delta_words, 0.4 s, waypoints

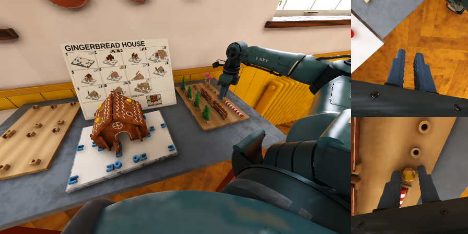R 245 331 521, 0 100 -1, 66 0 75, 26. L -500 72 -22, -1 100 0, 79 0 -61, 15. Base. Head -32 43. Camera 364, 0 68 73, 100 0 0

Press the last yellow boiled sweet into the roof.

R left 1 up 1 tipaway 1 close 13 L right 0 B500500500
